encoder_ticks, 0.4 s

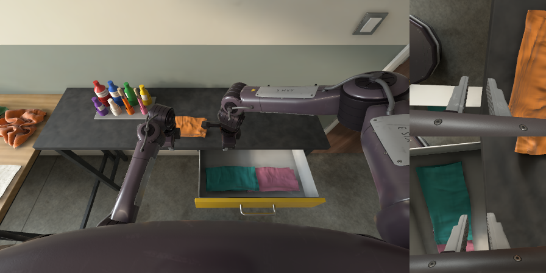R joints 82 20 -113 80 -61 -7 61, 504 -87 907, 6 0 -100, 100 -1 6, 26. L joints 9 -2 -10 90 -9 -96 -71, 504 139 907, 6 0 -100, 100 -1 6, 26. Torso joints 871. Base. Head 0 57. Camera 126 2 1568, 54 0 -84, 0 -100 0
2976,2272,762,2955,1349,1973,2743,26,2154,2027,1935,3071,1945,956,1236,26,871,0,0,2048,2048,2701

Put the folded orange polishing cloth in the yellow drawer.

2976,2279,762,2960,1353,1973,2740,26,2155,2028,1927,3071,1947,955,1241,26,871,3,62,2047,2049,2701
